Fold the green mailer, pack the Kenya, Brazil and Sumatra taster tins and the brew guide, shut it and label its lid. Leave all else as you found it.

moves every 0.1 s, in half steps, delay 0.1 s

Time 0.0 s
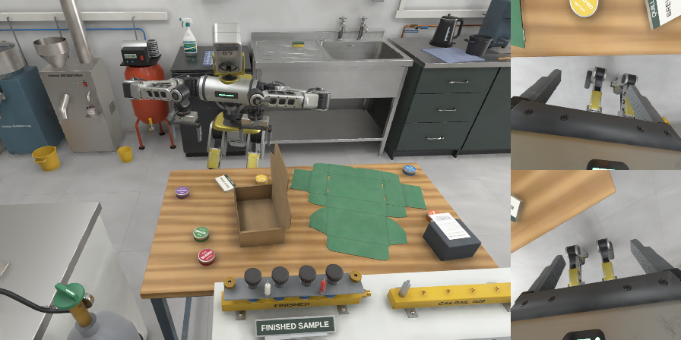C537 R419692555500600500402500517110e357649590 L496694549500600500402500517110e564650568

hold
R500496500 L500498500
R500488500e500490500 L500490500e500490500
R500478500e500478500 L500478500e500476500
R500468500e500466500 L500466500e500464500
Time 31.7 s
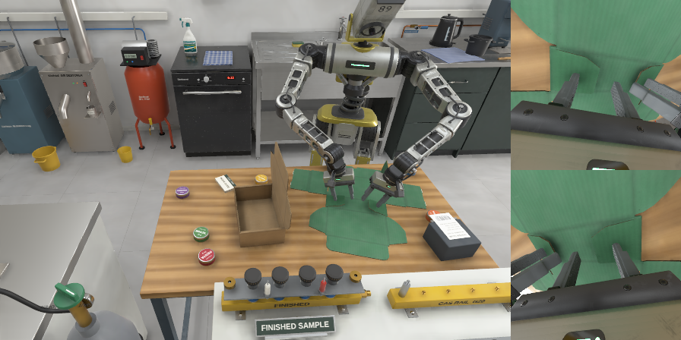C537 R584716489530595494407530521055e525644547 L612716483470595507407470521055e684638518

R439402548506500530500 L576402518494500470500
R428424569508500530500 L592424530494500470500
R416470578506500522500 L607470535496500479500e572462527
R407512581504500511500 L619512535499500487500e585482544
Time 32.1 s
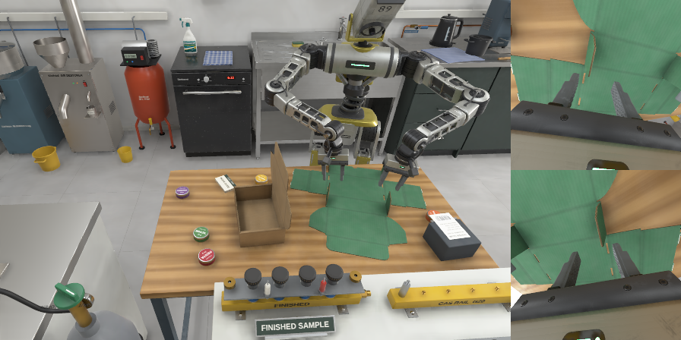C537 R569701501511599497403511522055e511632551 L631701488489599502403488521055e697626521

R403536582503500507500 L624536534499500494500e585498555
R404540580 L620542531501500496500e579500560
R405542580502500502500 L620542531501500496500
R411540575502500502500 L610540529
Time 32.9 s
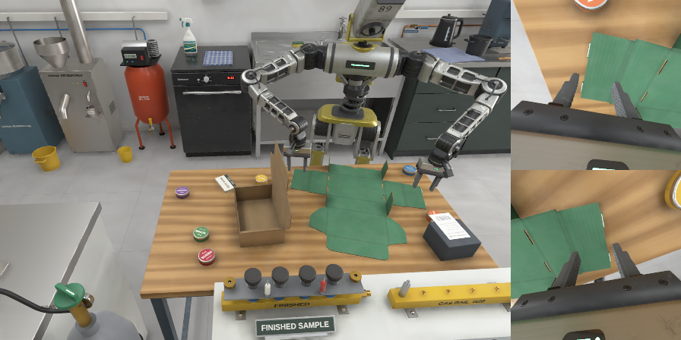C537 R542712525507600498403507522055e491633575 L666712497493600502403492521055e719626538

hold
hold
L500500500
hold
R502512500 L498512502
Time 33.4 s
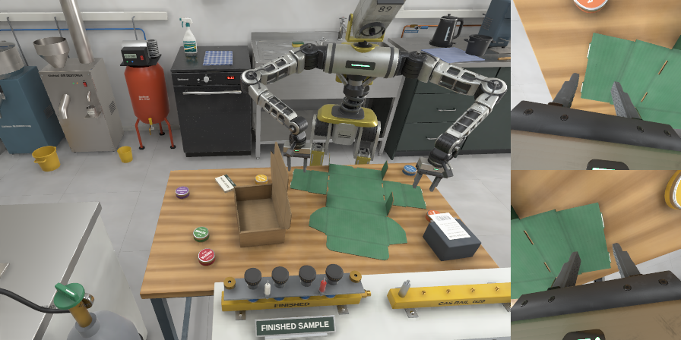C537 R542712525507600498403507522055e491633575 L666712497493600502403493521055e719626538

R504534501e508510491 L495534503
R505546503 L497546504
R504542501 L497544504
R504534503 L497534504
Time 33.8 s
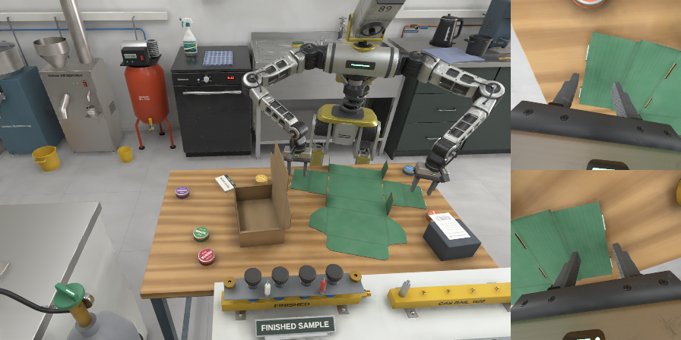C537 R543720525507600498403507522055e492636573 L665720498493600502403493521055e717629536

R502524500 L498524502
R504516499 L498516502
R506508499 L493508503
R511504498 L489504502
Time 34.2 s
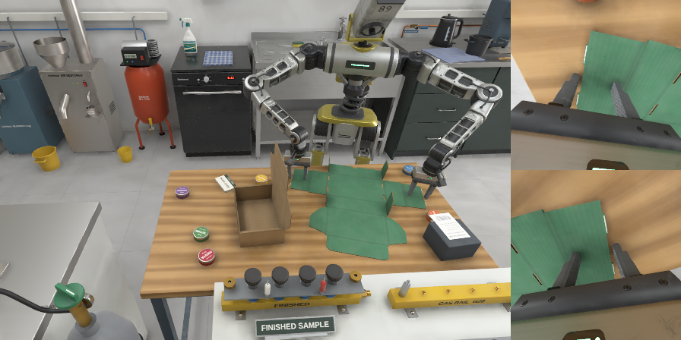C537 R543723525506600498403507522055e494638572 L665723498494600501403493521056e716631536

R513504497502500500500 L487504503500500500500
R515500497501500504500 L487500503499502496500
R511494496501500513500 L491494502497502487500
R509488498505500517500 L492486500495500483500
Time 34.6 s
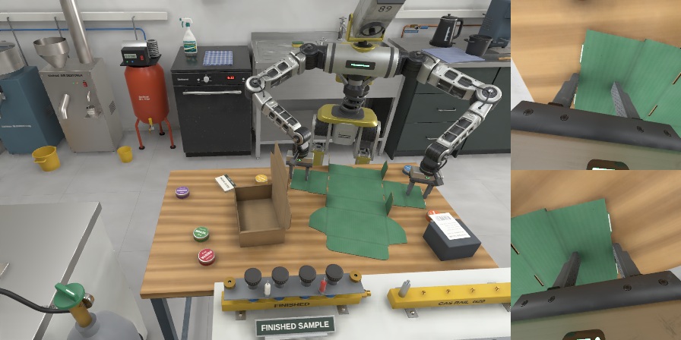C537 R544723525500600500403501522055e496638569 L663723498500600500402500522056e714631534

R511484498505498517500 L489482502497500483500
R513478499 L487478503
R515470497498500491500 L483472505500502508500e504486501
R519464496494500478500 L479466504504500521500
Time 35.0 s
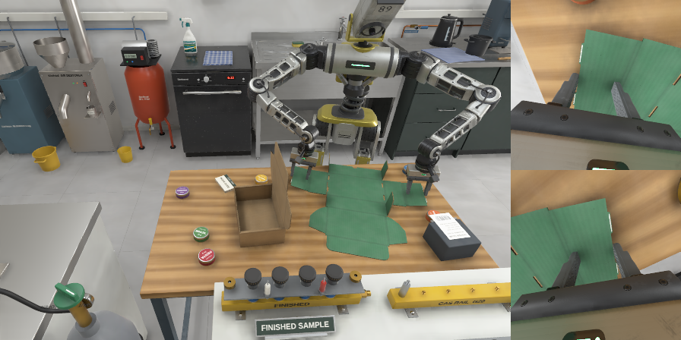C537 R545719525494600502403493522056e497637566 L662719498507600499403507521056e713629532

R526460495492500470500 L474462505506500530500
R532458492492500468500 L468460508508502532500
R539460492494498472500e484486517 L461460508506502530500
R528478494496498481500e492490507 L472478506
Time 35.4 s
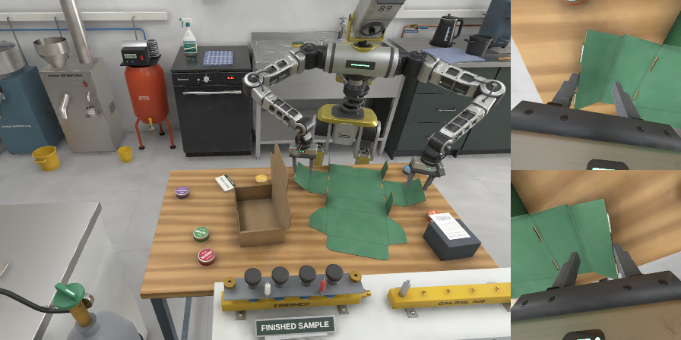C537 R549710524512599497403512522057e493634572 L658710499488599502403488521057e718626537

R500510500499500494500 L500510500501500506500
R478532506500500500500 L522532494502500500500
R470538508 L532538492
R472540506499500494500 L527538496501500506500
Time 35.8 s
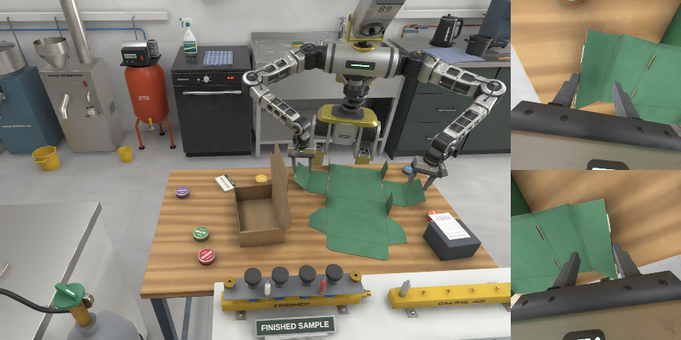C537 R546714524513599497403513522055e491635574 L662714498487599503403487521055e718628538

R481542504497500487500 L517542497501500513500
R491534502497500487500 L507536497501500513500
R498518500 L502518498
hold
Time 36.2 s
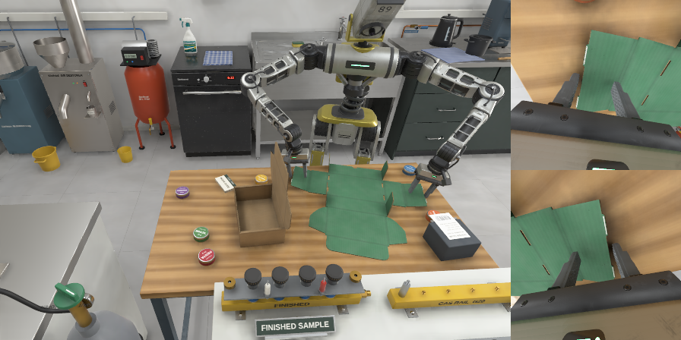C537 R543721525520598495405520522055e490637578 L664721498480598504404480521055e719630539

hold
hold
R507498497499500496500 L489498502501500504500
R515492495498500491500 L479492504502500509500
R524474495 L473474504e499488496
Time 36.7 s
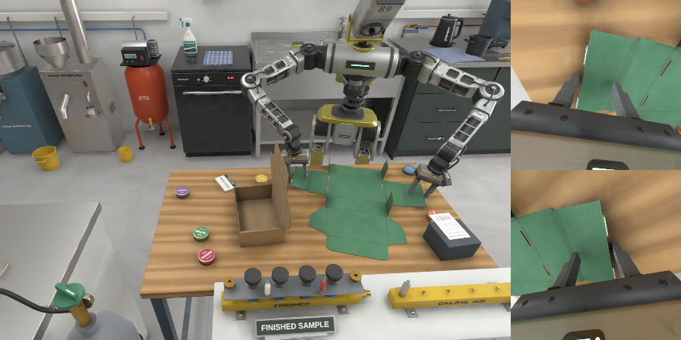C537 R545721524522597495405523521055e490638578 L663721498478597504405478521055e719630539

R534456493 L466456507
R551456488500498500500 L449456510500502500500
R564474487502498502500 L438476514500502498500
R558512488502500511500 L442514512498500489500
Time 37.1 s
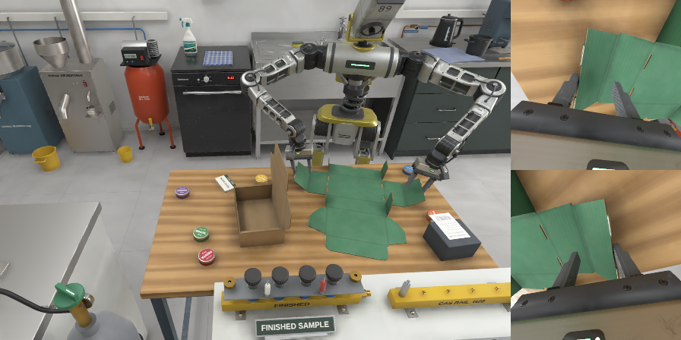C537 R551713523522598495405522521056e492636573 L656713500478598505405478521056e717628537

R550544488504500519500e552522437 L450544512495500483500
R536560493506500522500e555526442 L463558509496500479500
R530556494505498517500e550526455 L476554505496500481500
R519536496502500511500 L487534503497500487500
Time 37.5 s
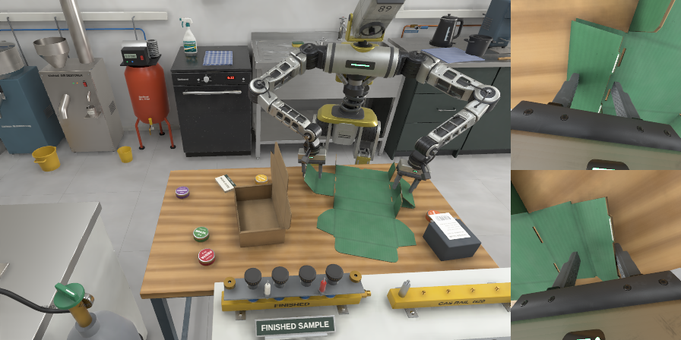C537 R559721521508600498403508522056e503641562 L647721502492600502403492522055e707632528

R513512499501500506500 L489514504499500496500
R510500500502500509500 L487506503499500494500
R507488497503500517500 L487496505499500487500
R507480497504500521500 L487484503497500483500
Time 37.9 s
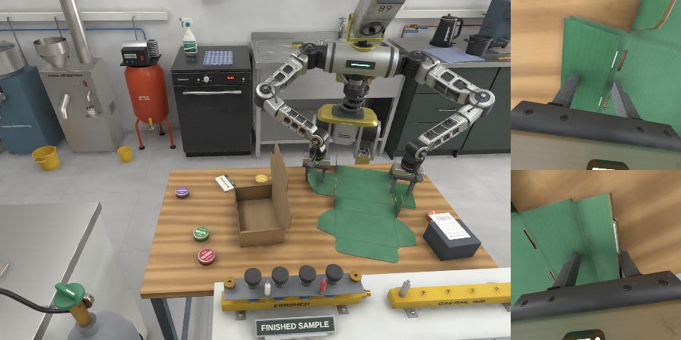C537 R562723521500600500402500522055e507641558 L646723502501600500402501522055e703633526

R511472496504500519500 L489474502495500483500
R517462495501500504500 L485464503498500498500
R524452493499500487500 L478454506503500515500
R530450494496500481500 L472452506505500524500
